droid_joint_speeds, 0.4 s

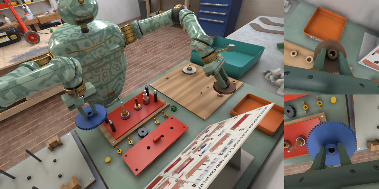R joints 120 51 -90 127 -112 115 39, 406 -191 161, 0 0 -100, 0 -100 0, 30. L joints 128 51 -121 94 -127 64 44, 677 346 142, 62 11 -77, 18 -98 0, 29. Torso joints 228. Base. Camera 878 -236 585, -63 41 -66, 63 76 -12

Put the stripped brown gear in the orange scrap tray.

[0.00, 0.00, 0.00, 0.00, 0.00, 0.00, 0.00, 0.81, -0.55, -0.49, 0.23, -1.29, 0.53, -0.39, -0.62, 0.82, 0.000, 0.000, 0.000, 0.000]
